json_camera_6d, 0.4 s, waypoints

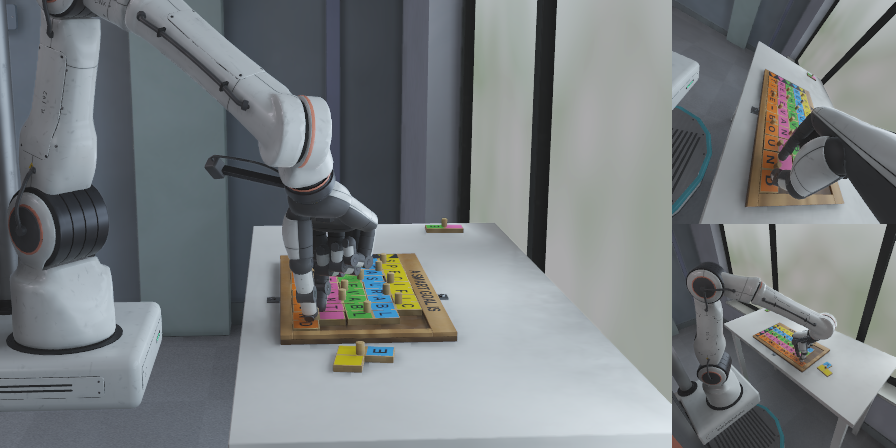R -28 108 1394, -1 97 23, 33 -22 92, 7, tips 22 46 177, 22 86 178, 9 64 94, -14 58 85, -31 56 77. Base. Camera 448, 0 -98 -22
{"arm": {"position": [-0.028, 0.108, 1.394], "rotation": [-0.944, -0.082, 0.318, 0.329, -0.215, 0.920], "gripper": 0.007, "thumb": [0.022, 0.046, 0.177], "index": [0.022, 0.086, 0.178], "middle": [0.009, 0.064, 0.094], "ring": [-0.014, 0.058, 0.085], "little": [-0.031, 0.056, 0.077]}, "base": [0.000, 0.000, 0.000]}

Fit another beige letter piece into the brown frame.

{"arm": {"position": [-0.028, 0.099, 1.392], "rotation": [-0.945, -0.082, 0.317, 0.327, -0.217, 0.920], "gripper": 0.007, "thumb": [0.022, 0.047, 0.176], "index": [0.022, 0.087, 0.178], "middle": [0.009, 0.062, 0.101], "ring": [-0.014, 0.056, 0.091], "little": [-0.029, 0.054, 0.082]}, "base": [0.000, 0.000, 0.000]}
